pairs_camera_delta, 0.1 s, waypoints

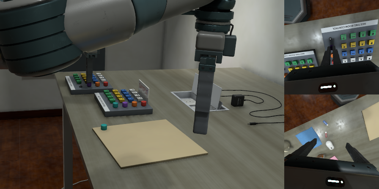R 120 38 719, -5 95 31, 21 -29 93, 128. L -250 -71 1714, -5 95 31, -30 -31 90, 9. Base. Camera 534, 5 -95 -31

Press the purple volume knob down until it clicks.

R: position x=+0 y=+0 z=-1 rotation rx=+0.2 ry=+0.1 rz=-0.1 | L: position x=-1 y=+8 z=+3 rotation rx=-0.1 ry=-0.2 rz=-0.2 grip=+1 | base forward=-1 left=+0 turn_left=+0.0
